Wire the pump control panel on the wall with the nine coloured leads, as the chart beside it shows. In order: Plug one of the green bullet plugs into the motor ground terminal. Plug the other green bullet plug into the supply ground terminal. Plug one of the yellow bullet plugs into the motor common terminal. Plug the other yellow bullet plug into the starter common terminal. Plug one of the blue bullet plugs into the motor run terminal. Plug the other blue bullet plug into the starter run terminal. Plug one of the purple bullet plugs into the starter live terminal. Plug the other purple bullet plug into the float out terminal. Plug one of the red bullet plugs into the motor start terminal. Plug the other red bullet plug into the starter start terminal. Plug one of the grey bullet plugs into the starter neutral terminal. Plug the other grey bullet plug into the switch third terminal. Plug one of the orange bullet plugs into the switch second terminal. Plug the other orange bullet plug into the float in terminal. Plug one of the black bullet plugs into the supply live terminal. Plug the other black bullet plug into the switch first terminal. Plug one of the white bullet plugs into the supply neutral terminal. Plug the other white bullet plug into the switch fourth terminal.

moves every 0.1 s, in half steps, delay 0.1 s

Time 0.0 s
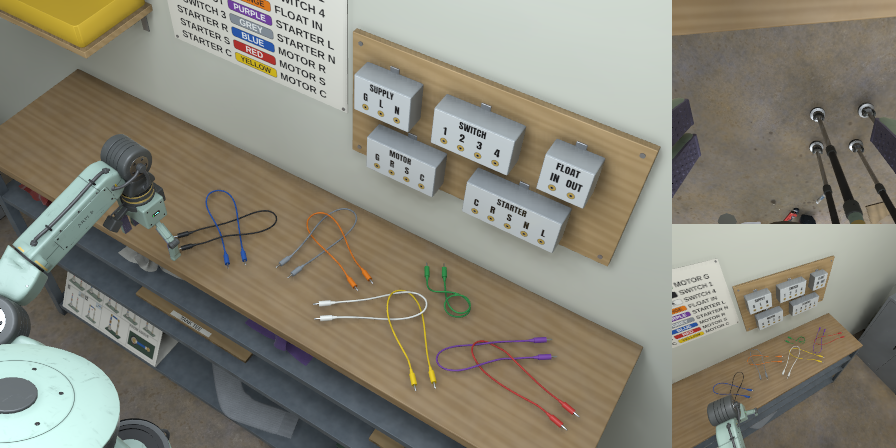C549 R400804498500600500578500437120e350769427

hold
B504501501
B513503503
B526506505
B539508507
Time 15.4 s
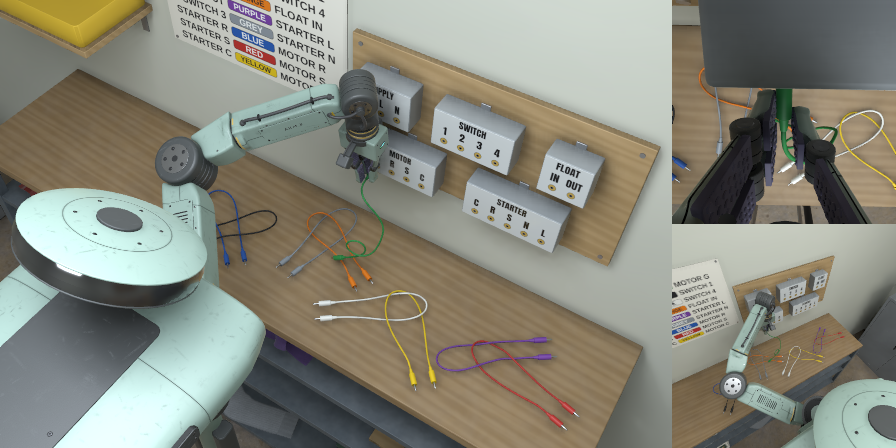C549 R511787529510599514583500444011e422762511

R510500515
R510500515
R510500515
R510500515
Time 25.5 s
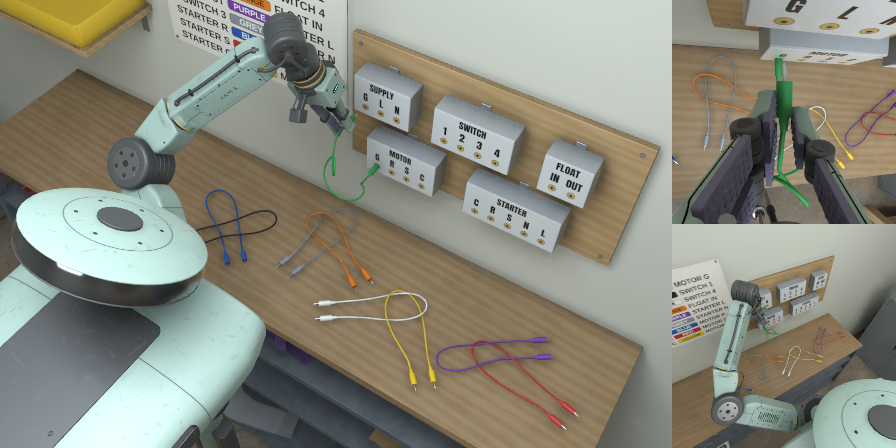C549 R499749527539591515580474446011e406749501

hold
hold
R498500501
hold
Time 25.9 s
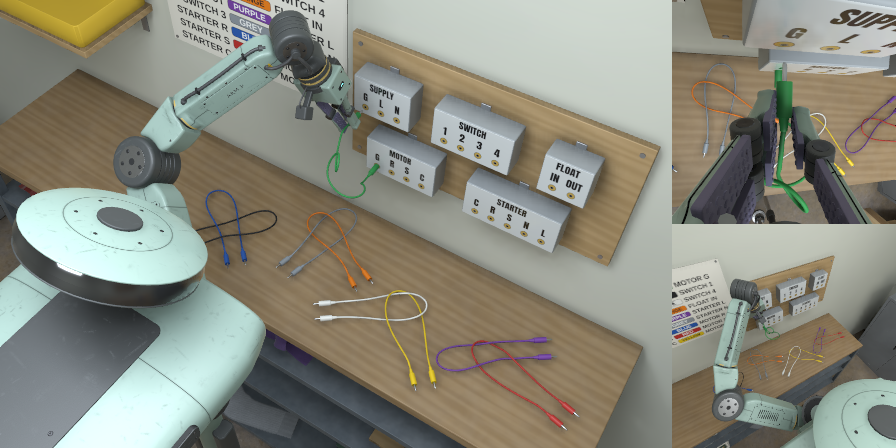C549 R501750529540591515580474446011e407749501

hold
hold
R501500502
R504500505502498499500
R506500508
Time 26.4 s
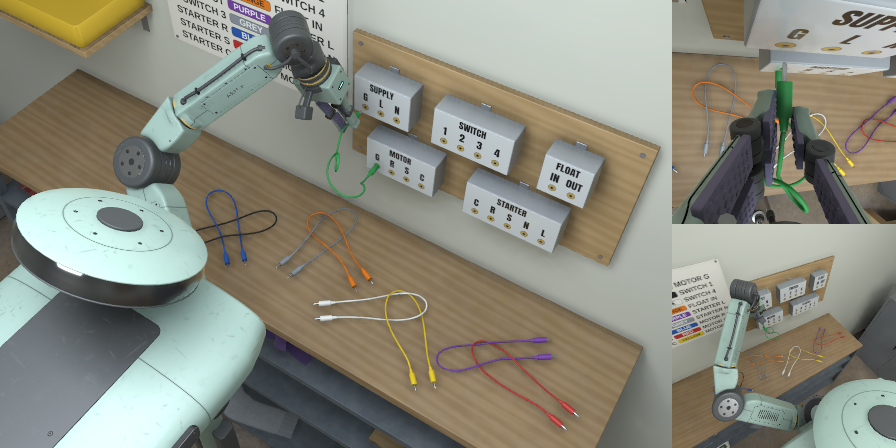C549 R501750529540591515580474447011e407749501

R506500510
R506500510
R506500508
R506500508
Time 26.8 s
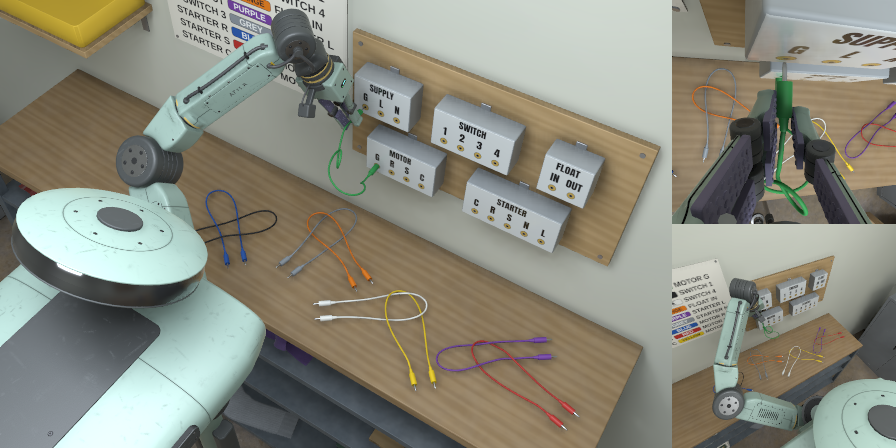C549 R502750531540590516581474447011e409749502

R508500509
R505500509502500499500
hold
hold
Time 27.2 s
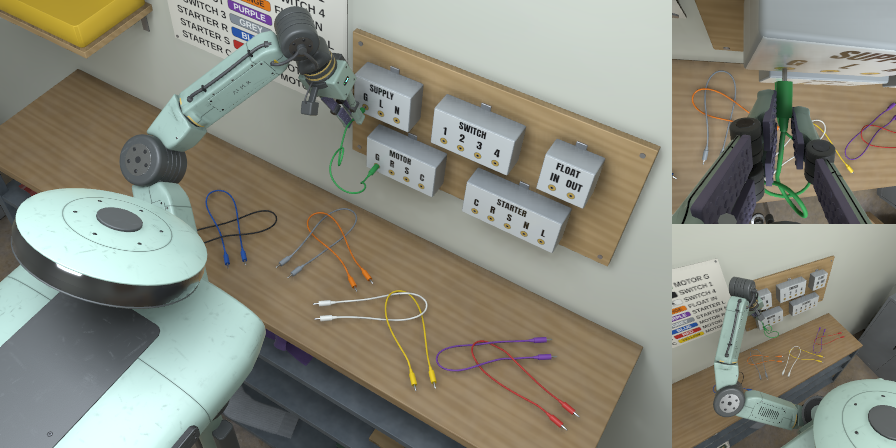C549 R503750533540590516580474447011e410750502

hold
hold
R501500504
R504500507
R506500510
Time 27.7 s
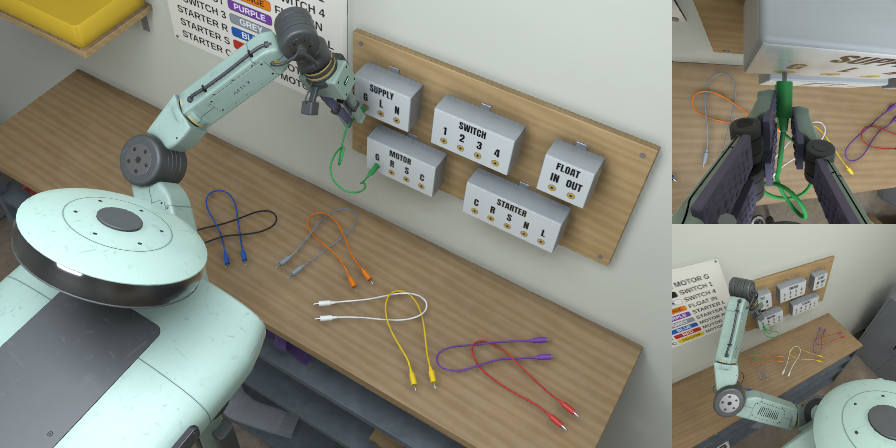C549 R503750533540590516580474446011e410750502

R507500512
R509500514
R510500515
R511500517
